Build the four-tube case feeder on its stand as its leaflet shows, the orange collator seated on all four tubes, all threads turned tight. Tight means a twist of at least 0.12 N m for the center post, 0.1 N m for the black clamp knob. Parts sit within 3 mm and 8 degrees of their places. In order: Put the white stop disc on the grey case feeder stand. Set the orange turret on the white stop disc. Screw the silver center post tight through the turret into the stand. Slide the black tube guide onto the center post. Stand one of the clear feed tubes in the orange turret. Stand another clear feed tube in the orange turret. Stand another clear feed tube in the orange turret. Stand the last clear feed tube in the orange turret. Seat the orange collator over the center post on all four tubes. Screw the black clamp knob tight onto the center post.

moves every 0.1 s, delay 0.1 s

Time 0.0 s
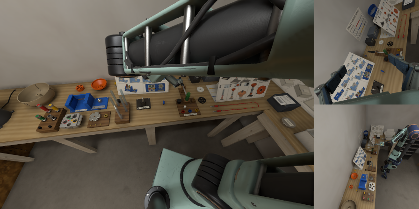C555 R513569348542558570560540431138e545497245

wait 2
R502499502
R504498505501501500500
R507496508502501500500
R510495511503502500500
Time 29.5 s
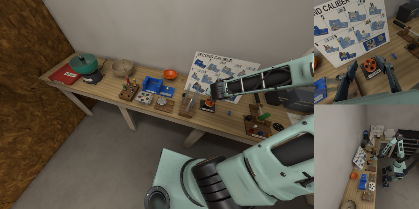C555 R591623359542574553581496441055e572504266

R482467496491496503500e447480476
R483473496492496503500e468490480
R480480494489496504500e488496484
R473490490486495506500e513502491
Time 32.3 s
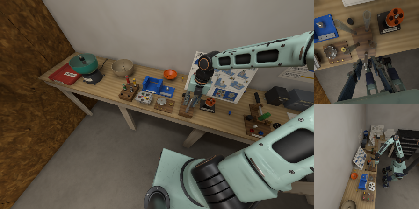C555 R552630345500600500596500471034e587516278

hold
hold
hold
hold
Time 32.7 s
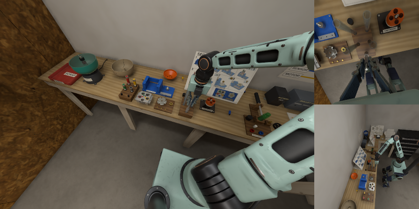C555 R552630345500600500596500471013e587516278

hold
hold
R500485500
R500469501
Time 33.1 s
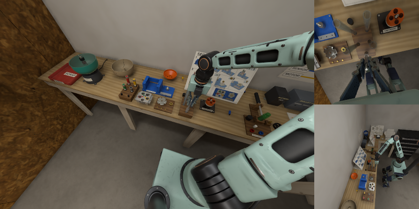C555 R552628345500600500596500471013e586515277

R501455500
R501448500
R500446500
R502445501
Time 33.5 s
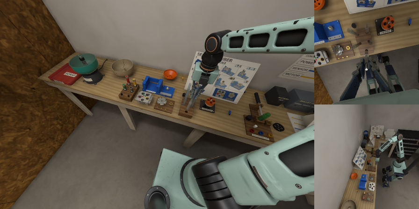C555 R552607345500600500596500471013e582509267

R509446504500501500500
R518450507500502500500
R529458512499503500500
R538466516499504500500
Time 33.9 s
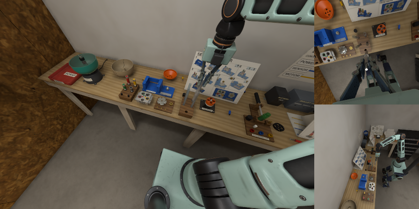C555 R559585348500600500595500468013e581508263

R546481519499505499500
R551494520500506499500
R553504521500506499500
R551511520501505499500
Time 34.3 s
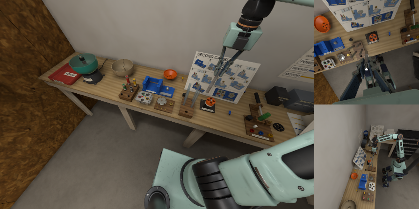C555 R580580356499600499592500460013e587513270

R544523519501504499500
R538535516501504499500
R525544511501503500500
R513546505e517517505
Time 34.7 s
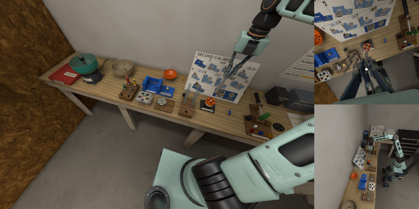C555 R596594363499600500589500455013e595521275

R505539502
R501527500
R499513499
hold
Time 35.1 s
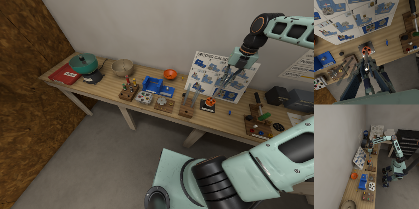C555 R598607363500600500589500455013e599525276

hold
hold
R499504500499500499500
R498509500
R498510500
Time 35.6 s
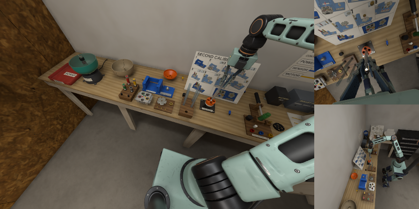C555 R597608363500600499589499455013e599525277

R500508500
hold
hold
hold
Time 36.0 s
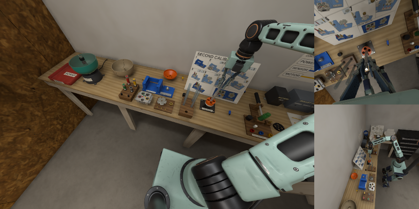C555 R597611363500600499589499455013e600526277

R500502500
R500504500500504499500
R500504500500523499500
R501501500500544499500
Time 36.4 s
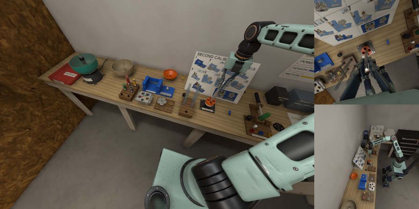C555 R597612363501600499582499442013e598525278

R501501500500553500500e486489503
R501501500500555499500
R501501500500554499500
R501501500500554499500
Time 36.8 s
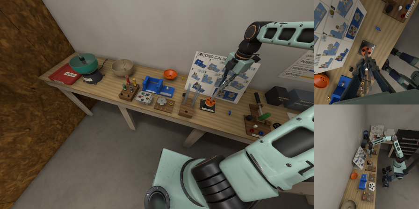C555 R597612363500600500524499403013e593521279

R501501500500554499500
R501501499499554499500e487492505
R501501499499555499500
R501501499500555500500
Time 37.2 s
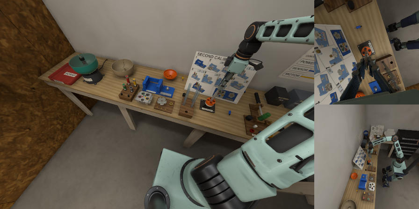C555 R597612364500600500436500423013e585516281

R501502499500554500500
R501502498499554499500
R501502498499554499500
R501502498499554499500e489497504
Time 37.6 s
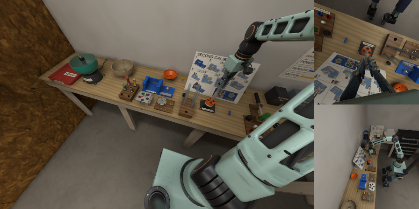C555 R597612364500600500400500495013e578513283

R500502498499554500500
R500502498500555500500
R500502498500556499500
R500502498499556499500
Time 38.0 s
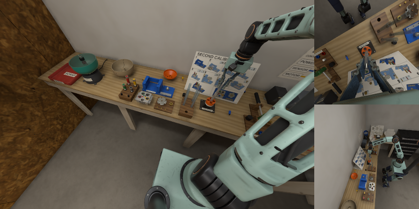C555 R597612364501600501428500569013e573511285

R500502498499556500500
R499502499499554500500e492499504
R499502499499554499500
R499502499500555499500
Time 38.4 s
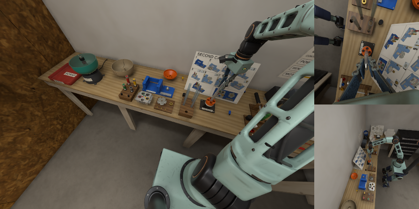C555 R597612364501600500503500600013e569511287

R499502499500555500500
R499502499500554500500
R499502500500554499500
R500502500500555499500e493500505
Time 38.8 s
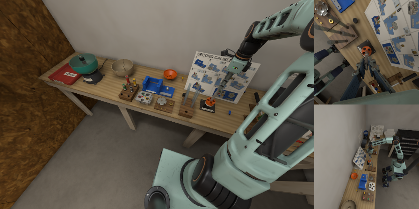C555 R597612363501600500576499565013e564510289

R500502500500554499500
R500502500500550499518
R500502500500532499500
hold
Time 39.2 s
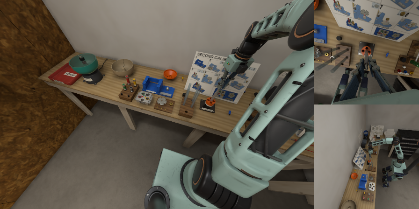C555 R597612363501600499600499503025e561510291

hold
R500500500500500500500
hold
hold
R500503500500477500500
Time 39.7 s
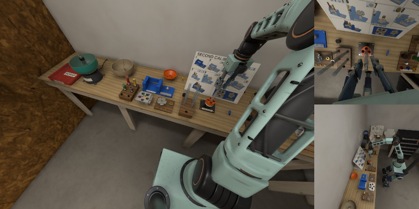C555 R597612363501600499600499501031e561510291

R500505500500454500500
R500505500499446501500
R500505500499446501500
R500506500500445501500e513502495
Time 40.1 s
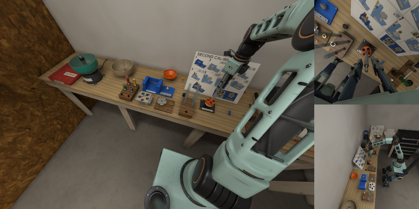C555 R597614363501600499572500569031e565511290

R499505500500445501500e514502494
R500505500500445500500
R500506500500446500500
R500506500500445501500
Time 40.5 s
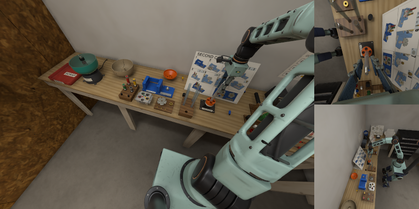C555 R597617363501600500498500600031e570512288

R500505500500445501500
R500505500500446501500
R500505500500446500500e515505496
R500505500500446500500e517506496
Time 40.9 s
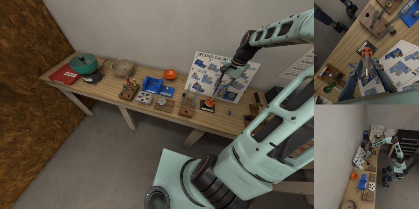C555 R597619363501600500424501565031e576513286

R500505500500446501500
R499505500499445501500
R500505500500445500500
R500505500500446500500
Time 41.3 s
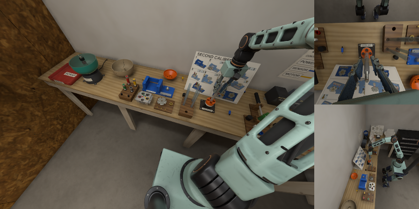C555 R597621363500600500401500488031e582516285

R500505500500446500500
R500506500500446500500e519511496
R500506500500447500500
R500505500500445501500
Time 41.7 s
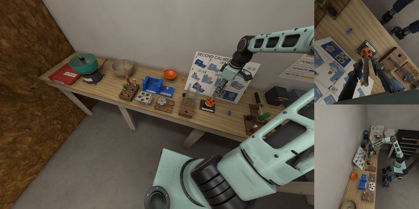C555 R597624363501600500441500419031e590520283

R499505500499445501500
R500505500500446500500
R500506500500445500500e519514496
R500505500500445500500
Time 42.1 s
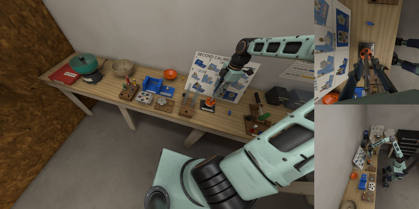C555 R597626363501600499520499402031e597526282

R500505501500446501500
R500506500500445501500
R500506500500448500469
R500503500500469500500
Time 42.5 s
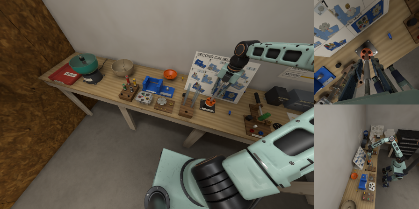C555 R597629363501600499585499447030e604532281

R500501500500489500500
R500500500
hold
hold
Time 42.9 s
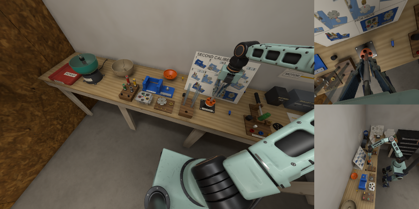C555 R597629363501600499589499455017e605533281

hold
hold
R500500500500523500500e496496500
R500500500500546500500
R500500500500554500500
